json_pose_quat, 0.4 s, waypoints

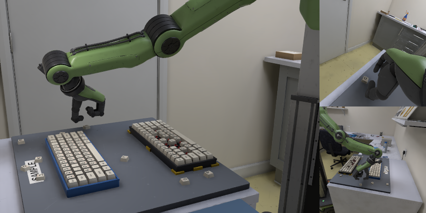R 366 -582 43, -9 -24 -97, -99 13 6, 14, tips 17 27 106, 17 68 108, 6 43 74, -10 40 66. Base. Camera 994 187 364, -75 -60 -28, -62 78 1
{"arm": {"position": [0.366, -0.582, 0.043], "rotation": [0.116, 0.658, -0.742, 0.061], "gripper": 0.014, "thumb": [0.017, 0.027, 0.106], "index": [0.017, 0.068, 0.108], "middle": [0.006, 0.043, 0.074], "ring": [-0.010, 0.040, 0.066]}, "base": [0.000, 0.000, 0.000]}

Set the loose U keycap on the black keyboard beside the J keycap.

{"arm": {"position": [0.359, -0.596, 0.016], "rotation": [0.099, 0.650, -0.750, 0.074]}}
